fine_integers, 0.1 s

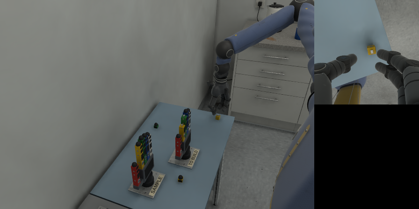R 557 -445 76, 0 0 -100, -33 -94 0, 40, tips 0 -32 177, 15 31 178, -15 30 178. Base. Camera 176 768 941, 45 -70 -55, -85 -52 -4
55699,-44528,7638,-30933,5313,28,3966,0,-3176,17662,1517,3068,17802,-1517,3014,17753,0,0,0

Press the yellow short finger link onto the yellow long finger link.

55699,-45439,6741,-31058,4712,-101,3980,0,-3176,17669,1517,3163,17792,-1517,3059,17710,5,-7,1
